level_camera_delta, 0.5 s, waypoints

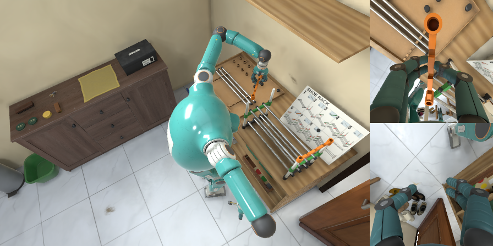R 145 1479 269, -1 100 2, 20 -2 98, 59, tips 0 -39 145, 12 37 146, -12 37 146. L 338 1143 1017, -1 100 7, 91 3 -41, 6, tips 0 11 145, 12 -11 146, -12 -11 146. Base. Camera 2115, -12 84 53, 99 14 0

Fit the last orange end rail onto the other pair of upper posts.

R500500500500500500501t500500500i500500500m500500500 L529410390504559500494t500476486i500519491m500519491 B500500500
